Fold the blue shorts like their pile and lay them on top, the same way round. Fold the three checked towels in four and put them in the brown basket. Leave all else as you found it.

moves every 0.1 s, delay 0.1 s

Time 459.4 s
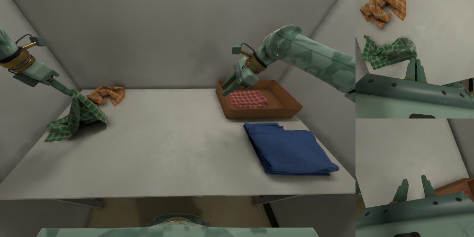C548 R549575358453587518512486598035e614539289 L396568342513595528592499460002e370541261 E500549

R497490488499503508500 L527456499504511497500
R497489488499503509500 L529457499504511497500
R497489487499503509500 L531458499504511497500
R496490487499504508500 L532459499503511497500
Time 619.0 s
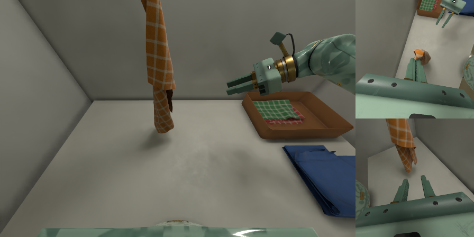C548 R543558337421556524528498596033e630546269 L479497345541586531512529405003e422505297 E500549

R499496495500501503500 L510487498
R500498498
hold
hold
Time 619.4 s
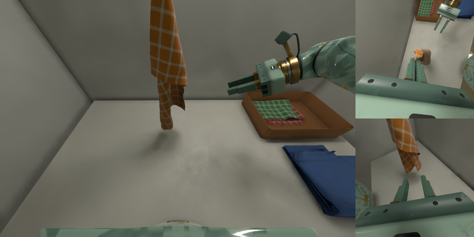C548 R543557335419553525529500596033e631546267 L484492345543585531508531405003e427501296 E500549

hold
hold
hold
hold
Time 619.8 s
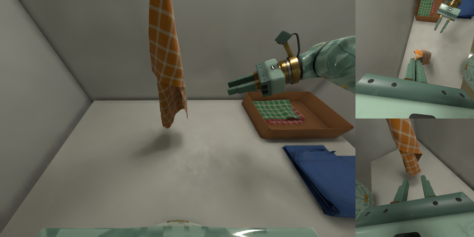C548 R543557335419553525529500596033e631546267 L484492345543585532508531405003e427501296 E500549

hold
hold
hold
hold
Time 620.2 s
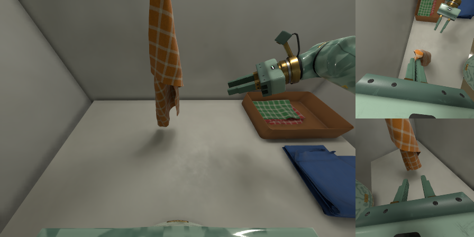C548 R543557335419553525529500596033e631546267 L484492345543585532508531405003e427501296 E500549

hold
hold
hold
hold
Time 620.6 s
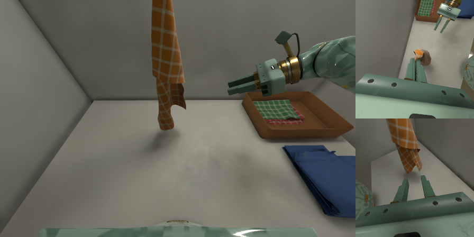C548 R543557335419553525529500596033e631546267 L484492345543585532508531405003e427501296 E500549

hold
hold
hold
hold
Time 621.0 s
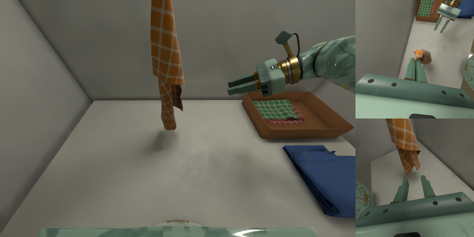C548 R543557335419553525529500596033e631546267 L484492345543585532508531405003e427501296 E500549

hold
hold
hold
hold
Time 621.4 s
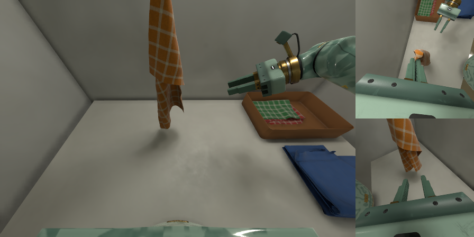C548 R543557335419553525529500596033e631546267 L484492345543585532508531405003e427501296 E500549

hold
hold
hold
hold
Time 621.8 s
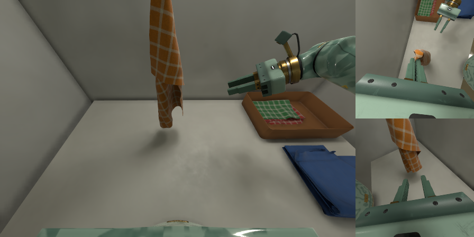C548 R543557335419553525529500596033e631546267 L484492345543585532508531405003e427501296 E500549

hold
hold
hold
hold
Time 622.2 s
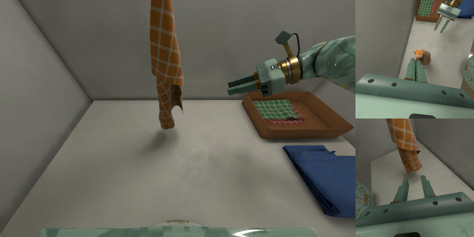C548 R543557335419553525529500596033e631546267 L484492345543585532508531405003e427501296 E500549

hold
hold
hold
hold
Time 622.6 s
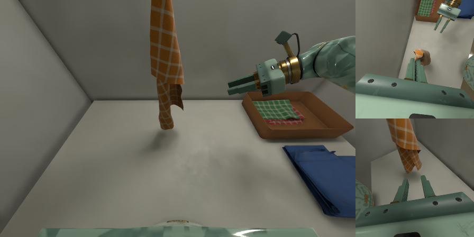C548 R543557335419553525529500596033e631546267 L484492345543585532508531405003e427501296 E500549

hold
hold
hold
hold
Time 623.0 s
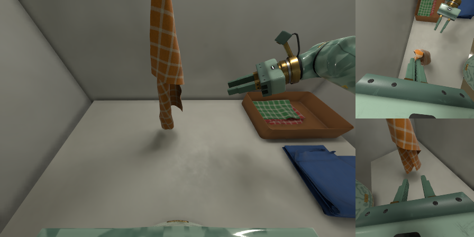C548 R543557335419553525529500596033e631546267 L484492345543585532508531405003e427501296 E500549

hold
hold
hold
hold
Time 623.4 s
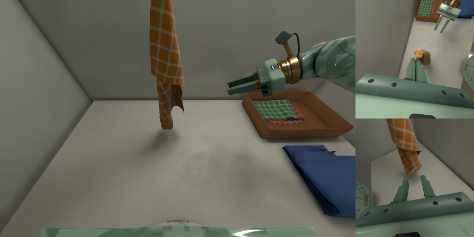C548 R543557335419553525529500596033e631546267 L484492345543585532508531405003e427501296 E500549

hold
hold
hold
hold
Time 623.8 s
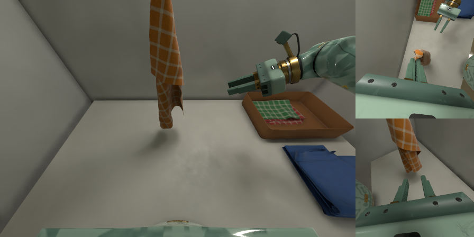C548 R543557335419553525529500596033e631546267 L484492345543585532508531405003e427501296 E500549

hold
hold
hold
hold
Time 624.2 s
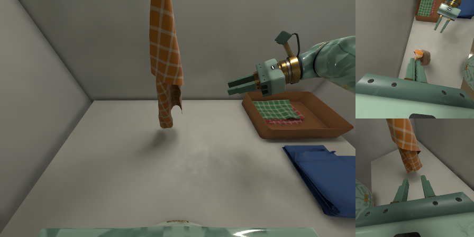C548 R543557335419553525529500596033e631546267 L484492345543585532508531405003e427501296 E500549

hold
hold
hold
hold
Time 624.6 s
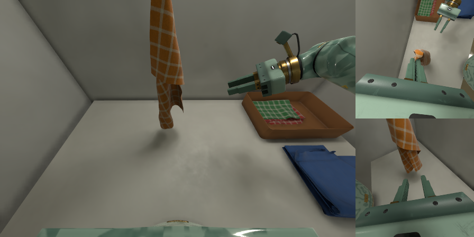C548 R543557335419553525529500596033e631546267 L484492345543585532508531405003e427501296 E500549

hold
hold
hold
hold
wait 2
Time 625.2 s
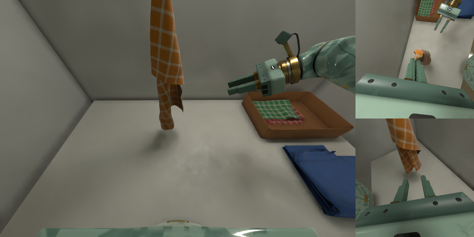C548 R543557335419553525529500596033e631546267 L484492345543585532508531405003e427501296 E500549

B498498500
B493492500
B486486500
B481480501
